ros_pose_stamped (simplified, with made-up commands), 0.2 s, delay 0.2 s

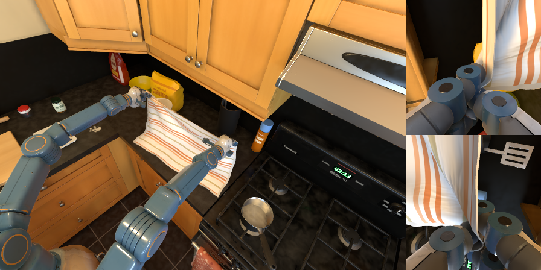R 832 -41 1208, 93 10 -35, 34 4 94, 0, tips 0 1 113, 23 -1 115, -23 -1 114. L 770 490 1211, 96 14 -24, -23 -4 -97, 0, tips 0 -2 112, 24 4 113, -23 -1 116. Camera 296 -293 1870, 53 41 -74, 67 -74 8
right_pose: {position: {x: 0.8324, y: -0.0405, z: 1.2077}, orientation: {x: 0.549, y: 0.609, z: 0.425, w: 0.383}}
right_gripper: {position: 0.0000}
right_thumb: {thumb_x: 0.0000, thumb_y: 0.0014, thumb_z: 0.1126}
right_index: {index_x: 0.0226, index_y: -0.0007, index_z: 0.1145}
right_middle: {middle_x: -0.0232, middle_y: -0.0010, middle_z: 0.1145}
left_pose: {position: {x: 0.7699, y: 0.4899, z: 1.2109}, orientation: {x: -0.595, y: 0.515, z: -0.405, w: 0.466}}
left_gripper: {position: 0.0000}
left_thumb: {thumb_x: 0.0000, thumb_y: -0.0022, thumb_z: 0.1119}
left_index: {index_x: 0.0236, index_y: 0.0038, index_z: 0.1126}
left_middle: {middle_x: -0.0228, middle_y: -0.0011, middle_z: 0.1157}

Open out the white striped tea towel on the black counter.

right_pose: {position: {x: 0.8222, y: -0.0408, z: 1.2095}, orientation: {x: 0.549, y: 0.609, z: 0.425, w: 0.383}}
right_gripper: {position: 0.0003}
right_thumb: {thumb_x: 0.0000, thumb_y: 0.0144, thumb_z: 0.1008}
right_index: {index_x: 0.0150, index_y: -0.0103, index_z: 0.1078}
right_middle: {middle_x: -0.0149, middle_y: -0.0109, middle_z: 0.1074}
left_pose: {position: {x: 0.7597, y: 0.4896, z: 1.2117}, orientation: {x: -0.597, y: 0.516, z: -0.403, w: 0.463}}
left_thumb: {thumb_x: 0.0000, thumb_y: -0.0138, thumb_z: 0.1020}
left_index: {index_x: 0.0150, index_y: 0.0097, index_z: 0.1079}
left_middle: {middle_x: -0.0156, middle_y: 0.0106, middle_z: 0.1078}
